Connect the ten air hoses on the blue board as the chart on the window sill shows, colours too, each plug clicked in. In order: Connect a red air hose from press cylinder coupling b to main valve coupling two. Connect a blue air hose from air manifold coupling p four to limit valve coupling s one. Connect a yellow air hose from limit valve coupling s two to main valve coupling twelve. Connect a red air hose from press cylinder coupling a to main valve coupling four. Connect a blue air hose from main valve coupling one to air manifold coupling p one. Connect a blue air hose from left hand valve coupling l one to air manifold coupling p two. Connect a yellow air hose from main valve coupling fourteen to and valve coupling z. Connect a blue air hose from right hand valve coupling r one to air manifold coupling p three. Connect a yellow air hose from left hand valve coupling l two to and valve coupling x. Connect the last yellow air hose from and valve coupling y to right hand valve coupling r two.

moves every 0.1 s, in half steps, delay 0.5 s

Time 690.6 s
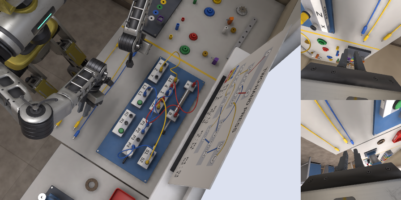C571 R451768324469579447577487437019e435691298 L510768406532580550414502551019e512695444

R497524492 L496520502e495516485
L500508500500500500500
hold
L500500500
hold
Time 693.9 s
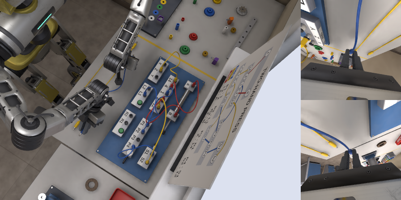C571 R453776310469581451572486432011e428696291 L498775391529582550409508540011e509700423

R544488497515518470500 L487484441469488507500
R545490496512518470500 L487486441468490505500
R544492497512518470500 L488488442468490505500e502498504
R544492497512518470500 L488488442468490505500
R542492496513518471500 L490490441468490505500
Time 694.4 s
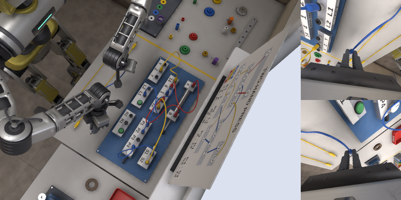C571 R465772310486592465554477419011e421693287 L494769376520594526405513528011e510697425

R544494495513518471500 L490492441469490507500
R544494492513518469500 L493492441469490507500
R544494492513518469500 L493492441468490505500
R542494493512518470500 L496494441468490505500
R544496492512520470500 L501498441468490505500
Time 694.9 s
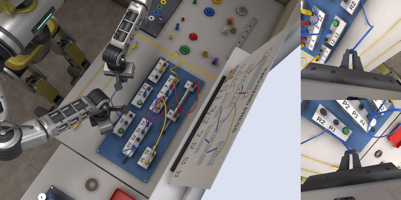C571 R477769309508597477532475409011e416694284 L490765360514599498402514514011e510697426

R544496492513520471500 L504502440468490505500e500516497
R544498492513518471500e491514495 L507502440468490505500e498520496
R544498492513518469500e493512496 L510506440468490505500
R542502490513518469500 L515512443468490505500
R541506489512518470500 L518518446470490505500
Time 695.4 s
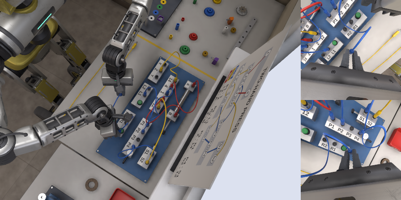C571 R489767307532593485509481402011e411697281 L489763344510595471401511501011e510701426

R539508490511516474500 L520520450475490504500
R535512492508510483500 L519524457483494503500
R524512495504506490500 L513520471492498500500
R511506497 L505510489497500500500
hold
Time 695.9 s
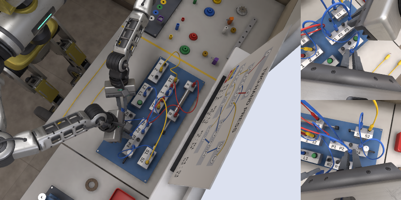C571 R499767304552584488490493401011e408702279 L491765329509584447401504490011e510708425

hold
hold
hold
hold
hold
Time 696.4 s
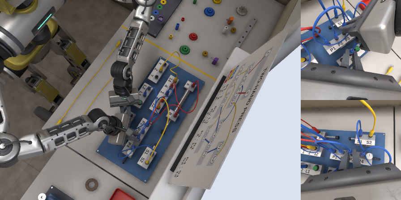C571 R507770303563577488480501402011e410708280 L495770320510577437401500485011e509716423

R500506500 L499504499
R499510501 L499510499
R499514501 L499514499
R500514500 L500514500
R500516500 L500516500
R500516500 L500516500
R499516501 L500516500
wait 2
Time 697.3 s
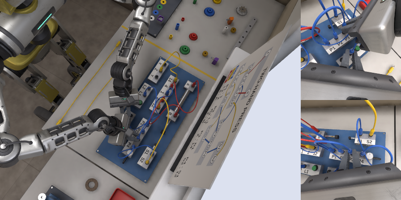C571 R507772303563577488480501402011e410709280 L495771320510577437401500485011e509717423

L503522503504500501500
R497512500 L502532504507500501500
L503542506509498503500
R497514500 L504546507511498503500
R496522499500500506500 L503554508e494510486
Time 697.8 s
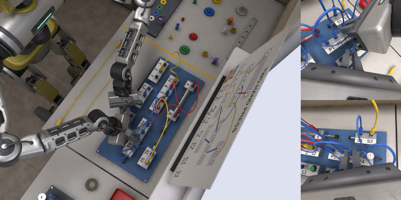C571 R507773303564576487480500402011e410710280 L494773320510576436401501485011e509718423

R494532500502500510500 L503560508514498502500
R493542499503500511500 L505562510
R490546499503500511500 L505552510514498502500
R489554497503500514500 L505554510
R487560496503500517500 L503550508
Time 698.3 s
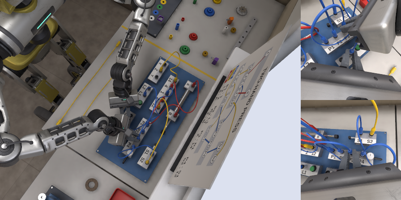C571 R507773303564576487480500402011e410710280 L494774320510576436401500485011e509719423

R487558496 L503530506510498501500
R487556496 L502510504504498501500
R487556496503502517500 L502500504501500501500
R487554496502502516500 L501494501
R491534497502502510500e506502503 L501492501
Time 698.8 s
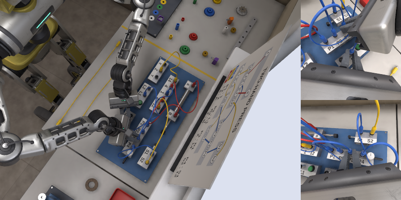C571 R507775303564576487481500402011e410711280 L494775320510576436401500485011e509719422

R493512499502502504500e500496500
R496502499501502501500e500494500
R497494500
hold
hold
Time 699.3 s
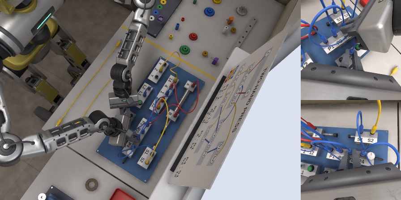C571 R507776303563577488481500402011e410712280 L494775320510576436401500485011e509720423

R497494500500500500510 L502492504499498499510
R497494500500500500508 L500492503499498499508
L500494503
hold
R497500500 L500502503
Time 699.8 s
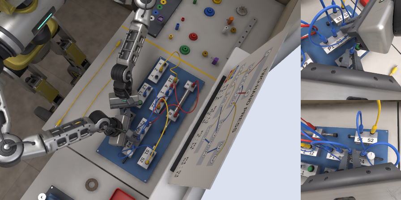C571 R507776303563577488481501402011e410710280 L494775320509577437401500485011e509719423

R483492503 L498492517
R469482507499500501500 L495480534503502500500
R455472510497496506500 L492468555507502498500
R445466511495492511500 L489460567514504497500
R447470510491488521500 L491462565523508497500
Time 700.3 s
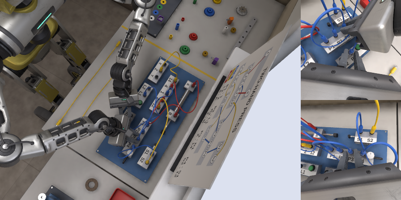C571 R507775303563577488481501402019e410710280 L494774320510576436401500484019e509718423

R452472510488484527500 L492468558527510495500
R455474510488482530500e499458504 L493472557530510495500e503446506
R454474508488480530500e499458504 L493474557532510495500
R454474508488480530500 L495476558532512495500
R455476507487482529500 L496480560531512496500
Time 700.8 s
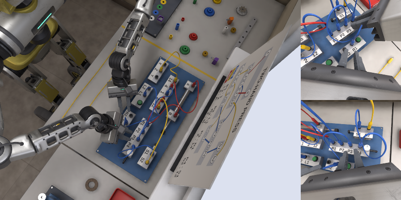C571 R499770304561578488483499402019e403706277 L493769329510579439401502485019e512713431

R455476507487482529500 L500484561530510495500
R453476506487482529500 L500486561531510493500
R453476503488482530500 L502490562531510493500
R452478501488482530500 L503494561531510493500
R452478501487482529500 L506498561531510493500
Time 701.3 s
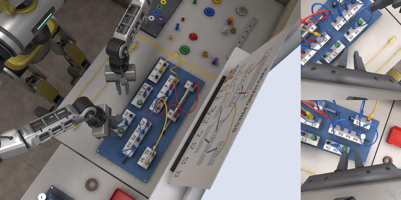C571 R484761307539591487503485401019e402696278 L491760347510592463401510498019e512700434

R452480501485482530500 L506498561530510495500
R451484503485482530500e512474511 L506502563531510496500e497482506
R449488504487482529500e509476511 L509506563531510493500
R448494503488482530500 L509508561531510493500
R448500506488482530500 L509510561530510495500
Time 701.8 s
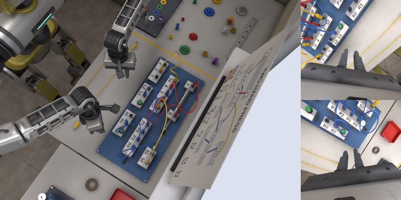C571 R471755308517597480525477406019e403689280 L491757364513599489402514511019e511694436

R451512511487482529500 L512514561530510495500
R455524515487482529500 L512518561531510493500
R464536515487484529500 L513520559531510493500
R472544518487482529500 L513522559531510493500
R479548519487482529500 L513526559531510493500e501506493
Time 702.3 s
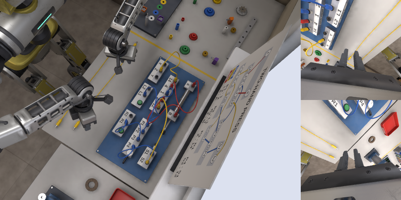C571 R458751309495595469548475416019e405684282 L493758381519597516404515525019e511690437

R485550519488482530500 L513528556530512495500e500506489
R488552516489482529500 L513532553530512495500
R491554516488482527500 L513536551531510493500
R492556514487482529500e563542543 L511542546531510493500
R495556511488484527500e558544546 L512546542528510494500
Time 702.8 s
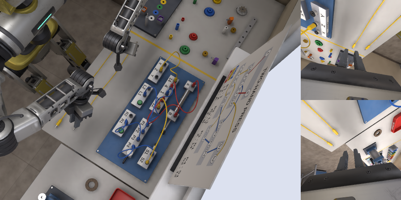C571 R446758313476586455567481429019e416685286 L497763397527588540408511537019e511691437

R497550509492488520500 L509546531520506497500
R499540504496492510500 L505542518513504498500
R499522501499496504500 L502526507
hold
hold
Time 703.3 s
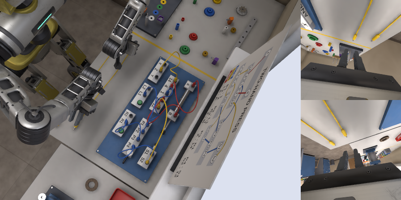C571 R443772317463571440582494443019e434695296 L500772411537571560413504549019e511696433

R500500500
hold
hold
hold
R500518500500502500500 L500518500500496500500
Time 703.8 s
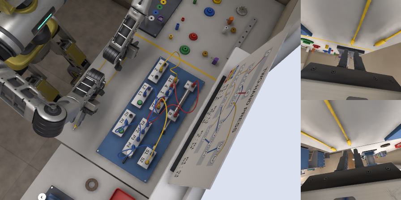C571 R443781318460564435586501449019e440702302 L502781416540564566415500552019e511703429

R501534499500504500500 L501536501500492500500
R501536499500504500500 L501538501
R500528500 L503530500
R499518501 L500518500
R500510500 L499508499
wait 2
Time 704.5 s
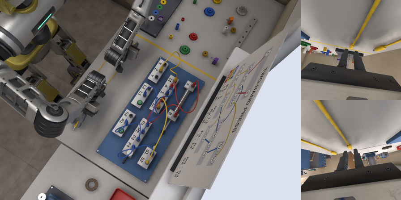C571 R443785318459565435585500447019e440705302 L502784416538564567413500550019e511706429

R500502500500500500481 L500502500500500500481
hold
hold
hold
R501500501 L500500500
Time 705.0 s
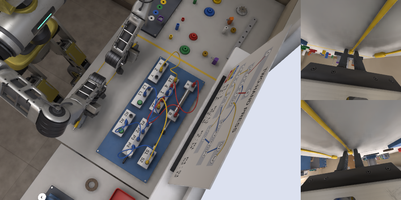C571 R443789318459564435584500446019e441708303 L502789416538564567413500549019e511709428

R506484505501500499500 L500490497497500500500
R513466512503504494500 L500476497494496500500
R522458521505510486500 L501466496484490499500
R529460527506516476500 L505464494474486498500
R535464530508520471500 L510466493469482498500
R538468530508522471500 L511468494467482497500
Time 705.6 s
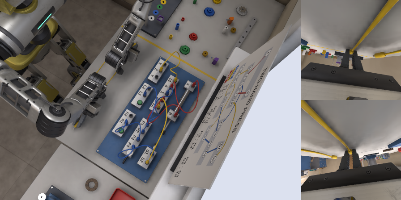C571 R443789318459564435584500446011e441708303 L502789416538564567413500549011e511709428

R539472531509522470500e497474503 L514468494467482497500
R541476533509522470500 L518470492467482497500
R541478533509520470500 L520472491469482498500e493476562
R541480533509520470500 L521474490469482498500e490480560
R542482534509520470500 L524476489467482497500
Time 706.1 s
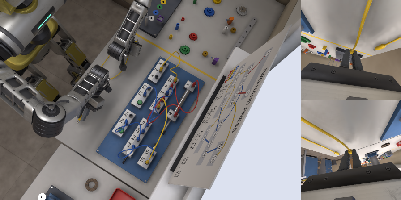C571 R449779324464574443577490438011e439701301 L503780415532575558409509540011e512701438

R543484533508522471500 L525478488467482497500
R543484533508522471500 L527480487467482497500
R543486533509520470500 L527482487469482498500
R543488533508520469500 L527484487467482497500
R545488531509520470500 L528486485467482497500
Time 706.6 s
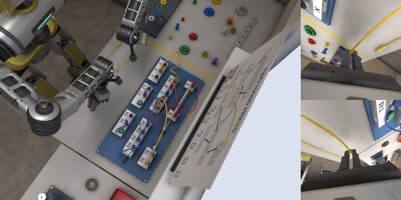C571 R459773332475585455560477424011e438695301 L507773413527588540404519521011e511695455

R545488531509520470500 L526490484467482497500
R545490528509520470500 L526492481467482497500
R546492530509520470500e509492514 L525494479467482497500
R547492528509522470500 L526494478467482497500
R546492527508522469500 L526498478467482497500
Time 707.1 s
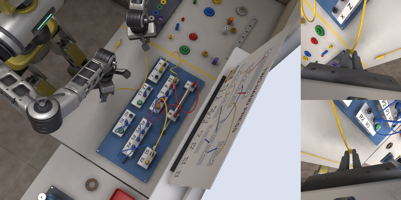C571 R472768342494594466534470411011e439694303 L515767409524596514403525495011e507695471

R547494526509520470500 L523500478469482498500
R549496524509520470500 L522500477469482498500
R550498523509520470500 L521502475467482497500
R552500521508520469500 L521504475467482497500
R551500518508520469500 L521506475467482497500
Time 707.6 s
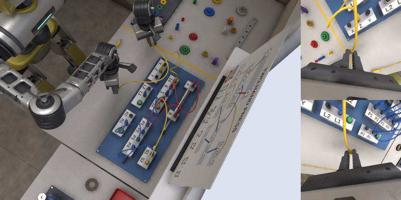C571 R485765350514595473507472404011e441692306 L522764404527596488407523471011e503698481

R553504514508520471500 L522508474467482497500
R553506511508520471500 L519508474470484497500
R554510507509522470500 L518510475477488498500
R552514503509520470500e512518517 L518514475486492498500e508504486
R547520497506514479500 L516516477493496499500
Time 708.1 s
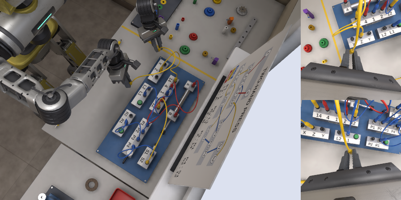C571 R498764357536590475481481404011e445695310 L528765397533588466414512450011e500703486

R539520493503508489500 L514514480
R523514497 L508510488
R507504498
hold
hold
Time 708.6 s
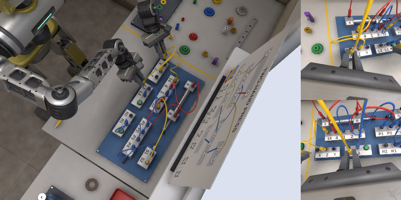C571 R513767359554579473459497409011e448700315 L533768390540577451422501438011e501706486

hold
hold
hold
R499508501 L499504499
R499516501 L499510499
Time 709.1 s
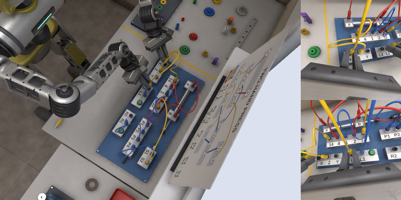C571 R518769358557577472455500410011e450703317 L536770387541577450422500437011e502707483

R499518501 L500514500
R499516501 L500514500
R499516501 L500514500
R500516500 L500516500
hold
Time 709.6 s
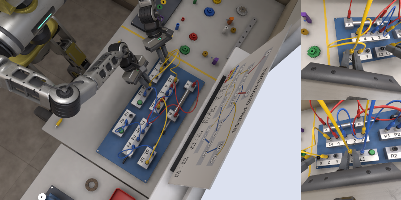C571 R518770359557577472456500410011e450703317 L535770387541577450422500437011e502707483

hold
hold
R497508500 L499522504504500504500
L499532507506500505500
L499540507507498507500
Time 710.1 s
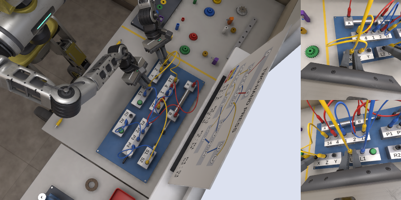C571 R518774359558576471455500410011e450706317 L535773387541576449422501437011e503708483

R497510500 L497544509509498508500
R497516500502500504500 L496552510510498510500
R496524499502500507500 L497558511512498511500
R496532499502500510500 L497560511
R494538497503500511500
R494544497502500513500
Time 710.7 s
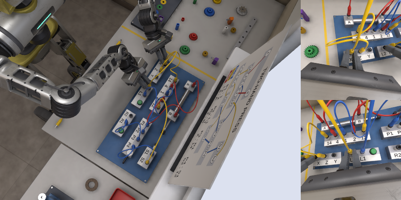C571 R518774359559576472456501410011e450706317 L535774387541576450422501437011e503709483

R493542496502500513500 L497548511
R493544496 L497528509507498507500
R493546496 L499510504503500503500
L497500503501500501500
R493542496e503510506 L499494501
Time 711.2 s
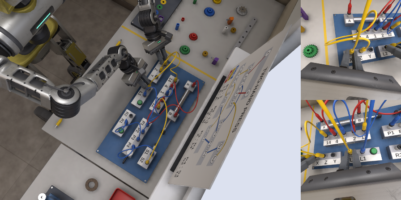C571 R518776359559576472456501410011e450708317 L535775387541577450422500437011e503710482

R494526497503502508500 L499492501501500501500
R496510499502502504500
R497500500503500503500
R497494500501500501500
hold
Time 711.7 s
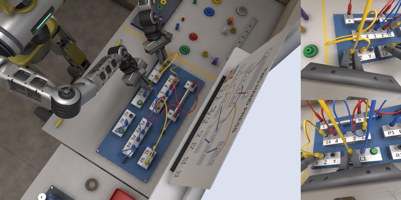C571 R518776359558576472456500410011e450708317 L535775387541576450422500437011e503710482

hold
R496494502500500500510 L499492501499500499510
R496494502500500500508 L499492501499500499508
hold
hold
